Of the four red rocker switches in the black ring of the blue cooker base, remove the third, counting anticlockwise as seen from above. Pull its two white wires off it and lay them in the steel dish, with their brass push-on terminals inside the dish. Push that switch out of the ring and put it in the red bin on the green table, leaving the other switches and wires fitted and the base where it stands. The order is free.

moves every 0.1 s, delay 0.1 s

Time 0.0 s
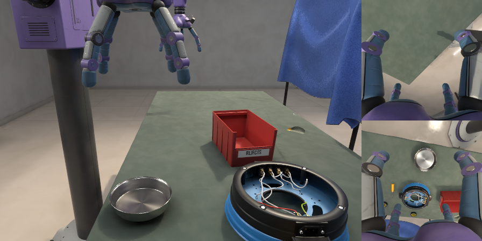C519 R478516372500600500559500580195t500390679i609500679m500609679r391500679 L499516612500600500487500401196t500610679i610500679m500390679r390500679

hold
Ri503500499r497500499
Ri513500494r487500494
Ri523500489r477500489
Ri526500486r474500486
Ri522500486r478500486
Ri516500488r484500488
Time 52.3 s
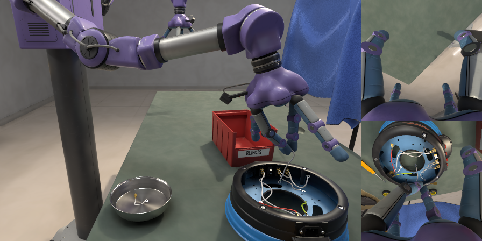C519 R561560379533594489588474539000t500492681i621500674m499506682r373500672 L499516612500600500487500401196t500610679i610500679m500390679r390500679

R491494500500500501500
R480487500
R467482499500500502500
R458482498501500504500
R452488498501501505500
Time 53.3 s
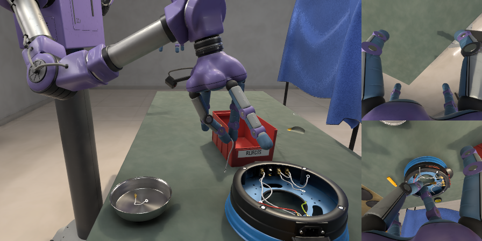C519 R523553379525596488591481538000t500492681i621500674m499506682r373500672 L499516612500600500487500401196t500610679i610500679m500390679r390500679

R448512495501501505500
R449514495501501504500
R449514494501500504500
R450514494502500504500
R456512495502500504500
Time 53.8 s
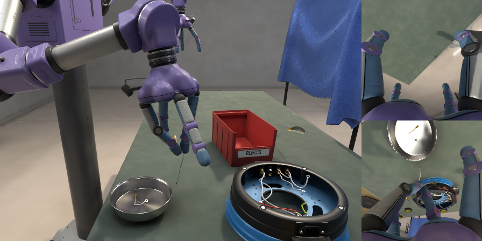C519 R498559377519597487592487537000t500492681i621500674m499506682r373500672 L499516612500600500487500401196t500610679i610500679m500390679r390500679

R463510496
R467509496501500503500
R470511497
R474513497501500502500
R478516498
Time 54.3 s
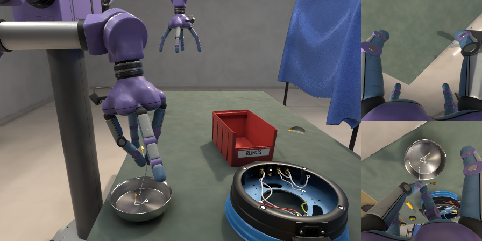C519 R479565375515598488593491536000t500492681i621500674m499506682r373500672 L499516612500600500487500401196t500610679i610500679m500390679r390500679

R488521499501500501500
R497525500
R504526502
R510524504
R513522505
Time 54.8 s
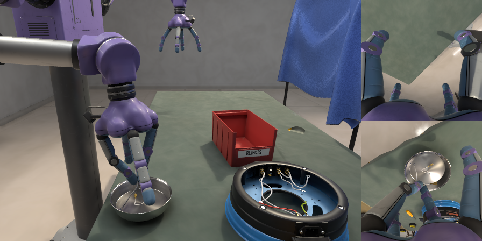C519 R474578375513599489593492536000t500492681i621500674m499506682r373500672 L499516612500600500487500401196t500610679i610500679m500390679r390500679

R513522505
R511521505
R509519504
R506515502
R504510502
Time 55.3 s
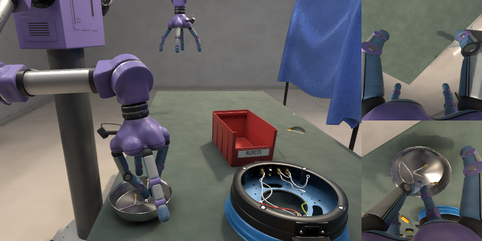C519 R480589377513599489593492536000t500492681i621500674m499506682r373500672 L499516612500600500487500401196t500610679i610500679m500390679r390500679

R503506501500500500500
R501503500
R500501500
hold
hold
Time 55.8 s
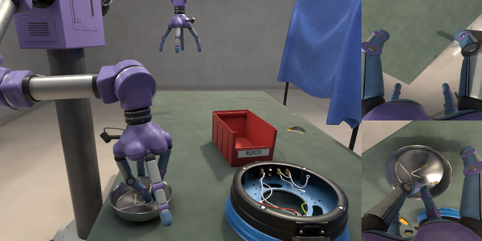C519 R481591377513599489593492536000t500492681i621500674m499506682r373500672 L499516612500600500487500401196t500610679i610500679m500390679r390500679

hold
Rt500508495i501500499m501489495
Rt500499498i510500494m501498498
Rt500496496i516500490m501503495r488500491
Rt500488500i516500489m501516498r480500485
Rt500487499i515500489m501520498
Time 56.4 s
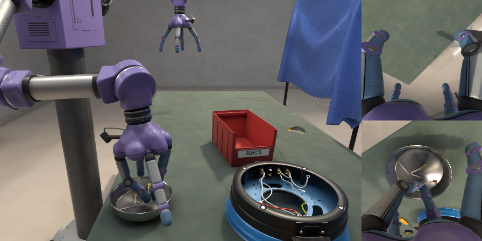C519 R481591377513599489593492536000t500488680i629500670m500504681r372500672 L499516612500600500487500401196t500610679i610500679m500390679r390500679

Rt500489500i511500492m500522498
Rt500497499i507500495m500509500r495500496
Ri503500497m500502501r498500498
Rt500502500i501500499m500498501
hold
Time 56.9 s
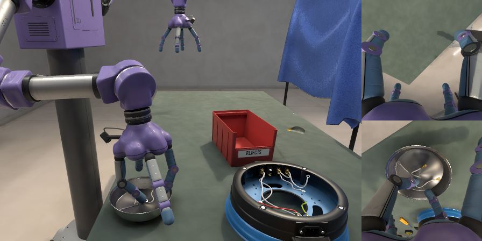C519 R481591377513599489593492536027t500477679i645500659m500524679r355500658 L499516612500600500487500401196t500610679i610500679m500390679r390500679

hold
Rm500499500
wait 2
R500489500t500489500m500511500
R500476500t500480500m500523500
R500462500t500479500
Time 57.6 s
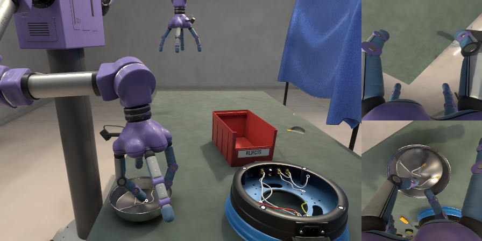C519 R481589377513599489593492536027t500476679i646500657m500523679r354500658 L499516612500600500487500401196t500610679i610500679m500390679r390500679

R502454500
R511454503499495501500
R522462506498491502500
R530479510497488502500
R535495511496485503500
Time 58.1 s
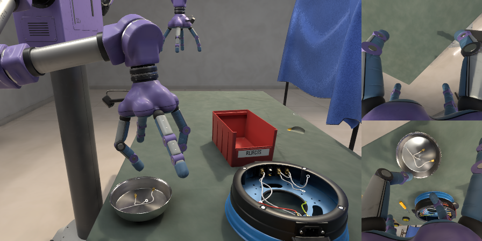C519 R487567379513598488590494544069t500456679i646500657m500545679r354500658 L499516612500600500487500401196t500610679i610500679m500390679r390500679

R538504512495484503500
R541505513495483503500
R542505514495483502500
R542506515494483502500
R542506514494483502500
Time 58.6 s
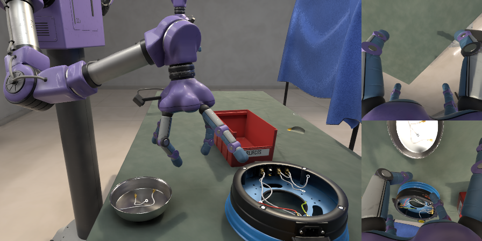C519 R508568385512598485572502569070t500456679i646500657m500545679r354500658 L499516612500600500487500401196t500610679i610500679m500390679r390500679

R542505515494482502500
R542505515494482502500
R542506515494482502500
R542506514495482502500
R542505514495482502500
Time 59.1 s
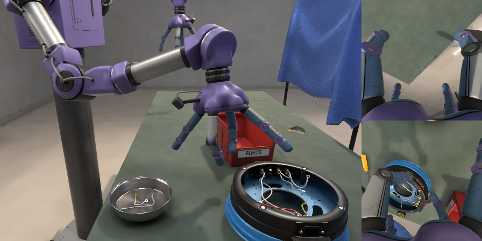C519 R530571392512597481546512588070t500456679i646500657m500545679r354500658 L499516612500600500487500401196t500610679i610500679m500390679r390500679

R542505514494483501500
R542505514494483501500
R539505513495483501500
R535504512496485501500
R528504510496488500500
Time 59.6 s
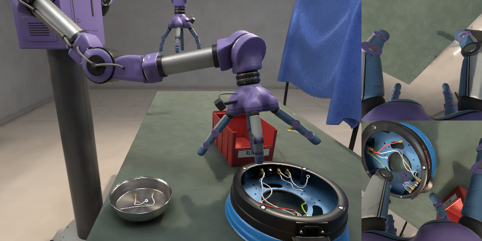C519 R551574398515596477516520597070t500456679i646500657m500545679r354500658 L499516612500600500487500401196t500610679i610500679m500390679r390500679

R521502508497491500500
R511502505498495500500
R505500502499498499500
hold
hold
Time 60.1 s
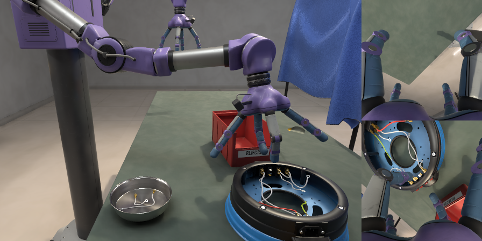C519 R558575400516596476505524597070t500456679i646500657m500545679r354500658 L499516612500600500487500401196t500610679i610500679m500390679r390500679

R500507500
R500514500
R500521501
R500524501
R500522501
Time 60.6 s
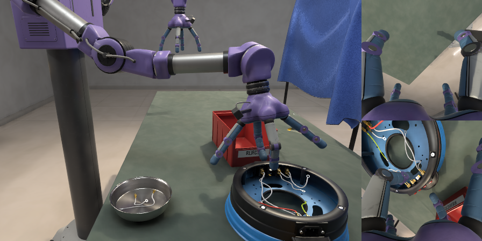C519 R559581401517596476505524597070t500456679i646500657m500545679r354500658 L499516612500600500487500401196t500610679i610500679m500390679r390500679

R500516501
R500509500
R500506500
hold
hold
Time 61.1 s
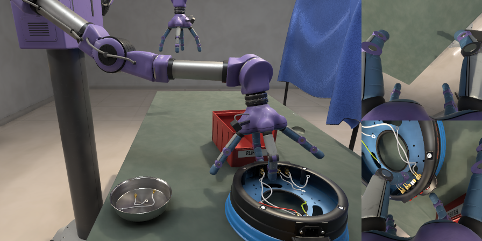C519 R558588401517596476505524597070t500456679i646500657m500545679r354500658 L499516612500600500487500401196t500610679i610500679m500390679r390500679

hold
Rm500499500
Rt500505499i498500502m500493498r502500501
Rt500503500i499500500m500497500r500500499
Rt500506498i497500502m500492497r502500502
Rt500502501i501500499m500499501r498500499
R500501500t500504499i500500501m500494499r501500501
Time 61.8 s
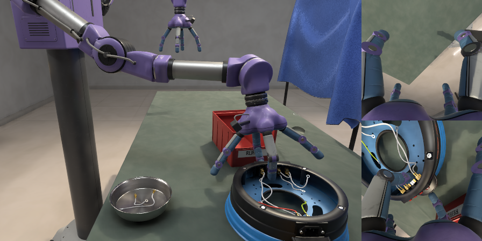C519 R558588401517595476505524597062t500459678i644500659m500541678r355500658 L499516612500600500487500401196t500610679i610500679m500390679r390500679

Rt500509497i496500504m500488496r507500505
Rt500513495i493500506m500482493r507500506
Rt500501500i501500499m500500501r497500498
Rt500504499i504500496m500496499r497500498
Rt500509496i502500498m500489496r503500502
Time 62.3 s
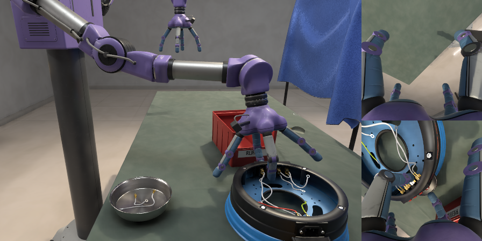C519 R558588401517596476505524597057t500461678i638500664m500538677r360500662 L499516612500600500487500401196t500610679i610500679m500390679r390500679

Rt500513495i496500503m500483493r508500506
Rt500510496i494500505m500486495r508500506
Rt500515494i496500503m500479492r503500503
Rt500519492i497500502m500475489r501500501
Rt500519491i497500502m500474488r500500499
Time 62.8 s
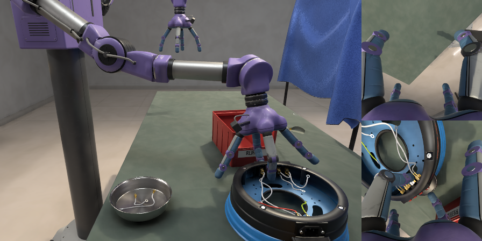C519 R558588401517596476505523597057t500461678i633500668m500538677r369500670 L499516612500600500487500401196t500610679i610500679m500390679r390500679

Ri497500502m501476489r502500501
R500501500t500518492i496500502r503500502
Rm501477490r507500504
Ri497500502r506500503
Ri494500503r503500502
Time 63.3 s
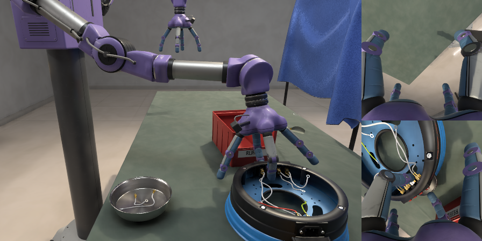C519 R558588401517596477505523597055t500462678i627500672m500536677r372500671 L499516612500600500487500401196t500610679i610500679m500390679r390500679

Rr504500502
Ri497500502r504500502
Ri496500502r502500501
Rr502500501
Ri499500500r502500501
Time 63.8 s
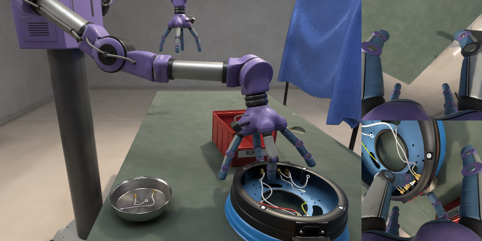C519 R558588401517596477505523597055t500462678i623500674m500537677r379500675 L499516612500600500487500401196t500610679i610500679m500390679r390500679

Ri499500500r502500501
Ri498500500
Ri497500501r501500500
Ri496500501
Ri498500501r501500500
Rr503500501
hold
hold
hold
hold
hold
hold
Rm501478491
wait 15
Rm502478491
hold
hold
hold
hold
hold
hold
hold
Rt500516493i498500501m502482493r502500501
Rt500519491m502477490
Rt500521490i499500500m502475489r501500500
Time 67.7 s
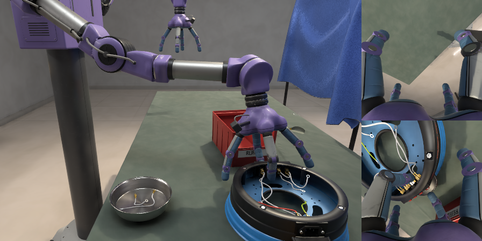C519 R558588401517596477505523597055t500462678i615500678m500537677r385500677 L499516612500600500487500401196t500610679i610500679m500390679r390500679

hold
Ri501500499m502474489
Rt500521490r499500500
Ri501500500r499500500
Rm502475489
hold
hold
hold
hold
Rm502476489
hold
hold
hold
hold
hold
hold
hold
hold
hold
hold
hold
hold
Rm502476490
hold
hold
hold
hold
hold
hold
hold
hold
hold
hold
hold
hold
hold
hold
hold
hold
hold
hold
hold
hold
hold
hold
hold
hold
hold
hold
Rm502477490
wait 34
R500502500
R500503501i499500500m502477491r501500500
Rt500525487m501472487
Rt500526487m501471486
Ri501500500m501470486r499500500
hold
hold
hold
hold
hold
Rm501471487
hold
hold
R500504501
R500504502
